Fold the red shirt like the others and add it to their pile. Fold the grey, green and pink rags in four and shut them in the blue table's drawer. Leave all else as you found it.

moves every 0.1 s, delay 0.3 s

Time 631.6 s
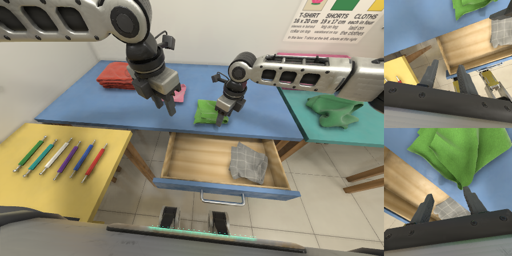C552 R531596338497600504564499576062e591530295 L481564320508599511579501439040e406509302 E505552

R492504509501485499500
R492504509500485499500e488498505
R493505508500485499500
R492505509501485499500
R492505509501485499500
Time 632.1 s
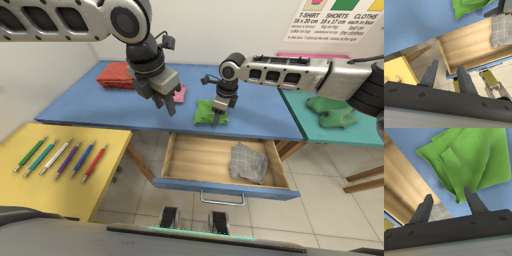C552 R527599343498600504540498592065e585531298 L481564320508599511579501439040e406509302 E505552

R493504508501486499500
R496503504500491499500
hold
R500500500
hold
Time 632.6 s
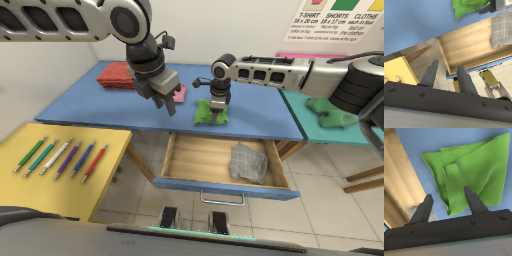C552 R523601348498600504512496599065e578532301 L481564320508599511579501439040e406509302 E505552

hold
hold
R500499500
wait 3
R500513500
R500525500
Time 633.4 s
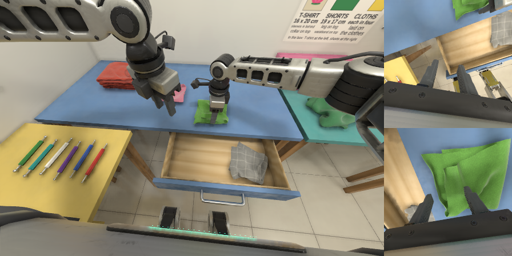C552 R522601348499600504510497599065e578532301 L481564320508599511579500439040e406509302 E505552

R500522500
R500511500500500500493
R500504502
R500502504500500500489
R501502505
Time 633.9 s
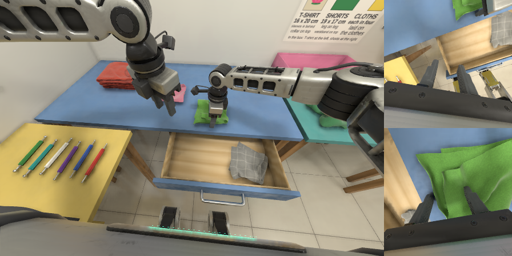C552 R522609348499600503510497599065e576536301 L481564320508599511579500439040e405509302 E505552

R501502504500500500492
R501502505
R500502505500500500492
R500502505
R500502504499500500490
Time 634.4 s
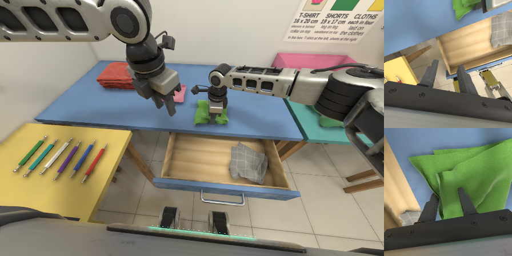C552 R523609351499600504510496599041e575537301 L481564320508599511579501439040e406509302 E505552

R501502504
R501502505500500500492
R501503505
R501503505500500500492
R501503506500500500492
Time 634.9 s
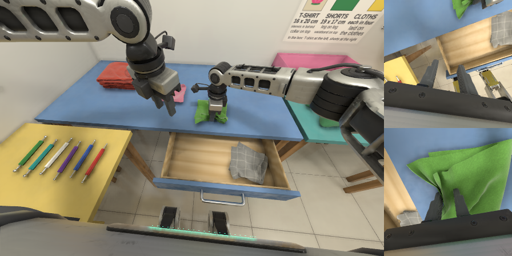C552 R523609353499600504510496599017e573537302 L481564320508599511579501439040e406509302 E505552

R501504506500500500495
R501503504499500500495
R502503500
R502496494498500500500
R503489490497501500500e508491499
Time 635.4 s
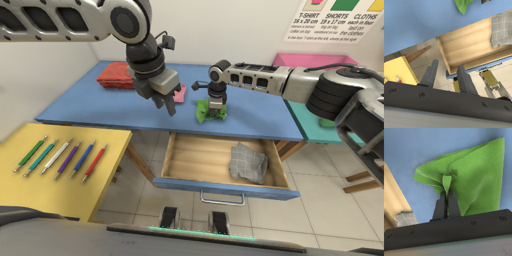C551 R523608356499600504510496599004e572538302 L481564320508599511579501439040e406509302 E505552

R502490493498500500490
hold
R500500499499500500500
hold
hold
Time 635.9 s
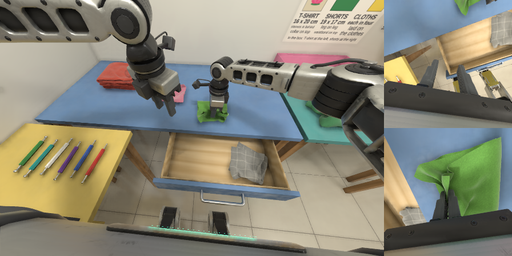C552 R524606353499600501509499600004e573536302 L481565320508599511579501439040e405509302 E505552

hold
R500505508501500500500
R500510514502500500510
R500508509502500500508
R500504500502500499510
R500502495502500499500
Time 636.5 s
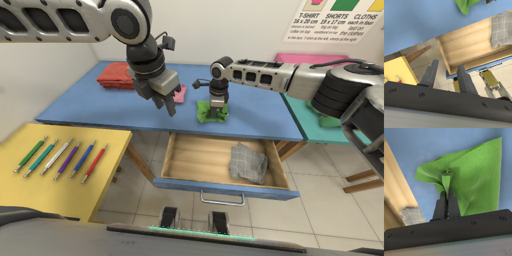C552 R524606354498600501510499600004e572536302 L481565320508599511579501439040e405509302 E505552

R499501495502500499511
R500501495
R500501493501500500512
R500501493
R499501494
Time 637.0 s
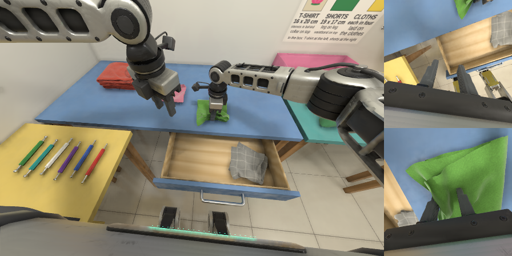C552 R523609355500600504510496599036e572537302 L481565320508599511579500439040e405509302 E505552

R499502496502500500500
R500502499503500500490
R500502502502500500490
R501502505502500500490
R501502507503500500490
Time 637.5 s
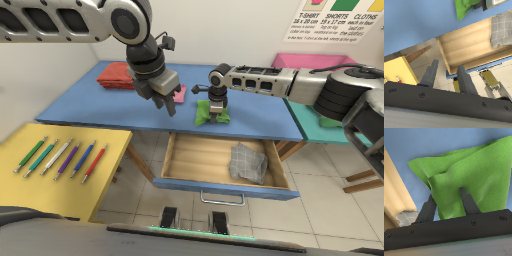C552 R523610352500600507510493599048e575537301 L481565320508599511579500439040e406509302 E505552

R501502508504500499490
R500502507505500499490
R501502508506500500490
R501501507504500500490
R502501508502500500490
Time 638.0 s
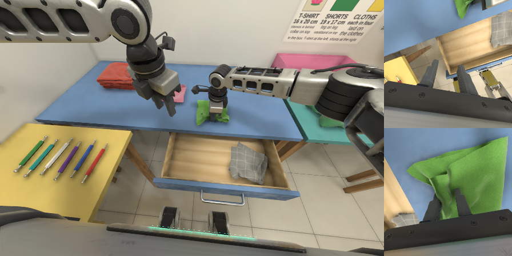C551 R523609354500599511509489599029e575537301 L481565320508599511579501439040e405509302 E505552

R500501505500500500494
R500500501499500500494
R500493494494500501500
R500486489489500502500e498491502
R500488491491500501500
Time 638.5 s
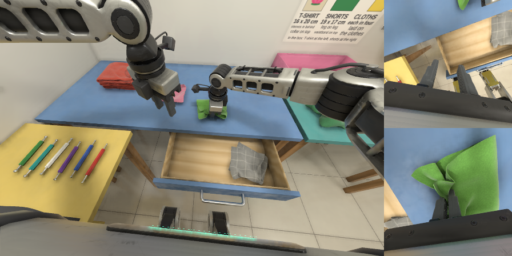C552 R524609357501599517510483598005e575537301 L481565320508599511579501439040e406509302 E505552

R499495496497500500490
hold
hold
hold
R502497482
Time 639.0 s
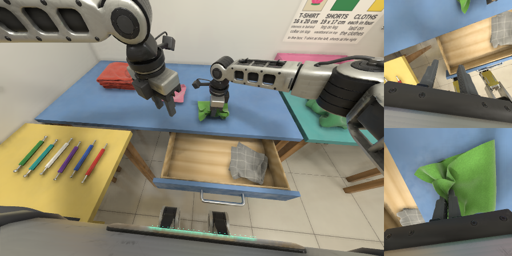C552 R524605354499600506510494599005e575534302 L481565320508599511579500439040e406509302 E505552

R503495463
R504496454
R504499452499500500500
R504505451e524498489
R503510451e520500490
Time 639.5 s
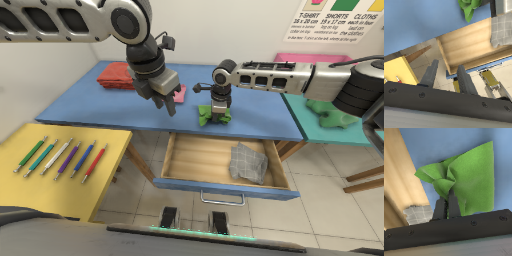C552 R524603344499600507510493599005e581533300 L481565320508599511579500439040e405509302 E505552

R502517454e513508492
R500524458e509511494
R499529464
R499531469
R498531473
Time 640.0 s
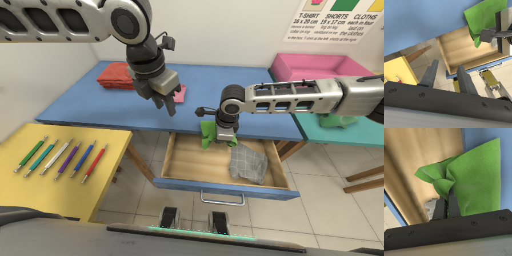C552 R526609318499600506510494599005e592534294 L481565320508599511579500439040e405509302 E505552

R498529476
R498525483
R499519489
R500511495
hold
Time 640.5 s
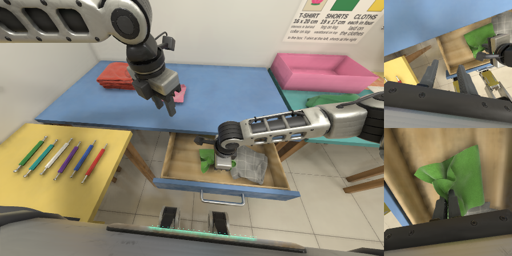C552 R525625303499600506510494599005e592543292 L481565320508599511579500439040e405509302 E505552

R500500500
hold
R500501500
R500508504499500501500
R501515506498500501500
R501515506498500500500
R500510504500500499510
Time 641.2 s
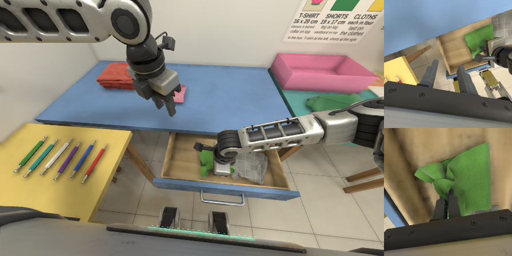C552 R525629301499600506510494599005e591547292 L481565320508599511579501439040e406509302 E505552

R499506499501500499507
R500503496501500499514
R500501494500500500500
R500500494500500500530
R499500492499500500500
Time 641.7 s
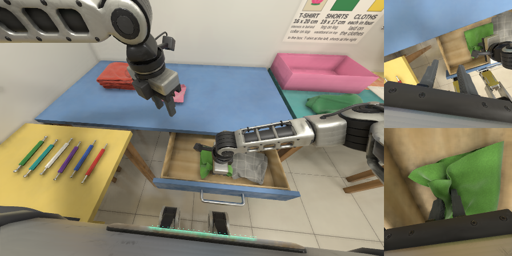C552 R525635303499600504510496599015e590550292 L481565320508599511579501439040e406509302 E505552

R499500491497500500538
R499500492
R499500495499500500526
R500500495499500500500
R500498495498500501500
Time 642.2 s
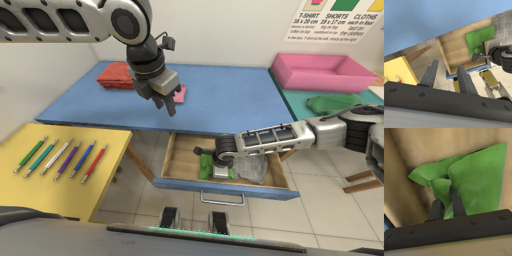C552 R524636299500600503510497599032e590551291 L481565320508599511579500439040e406509302 E505552

R500489497498500501500
R500478499498500501500e505484503
R500465499
R500455499
R504451501
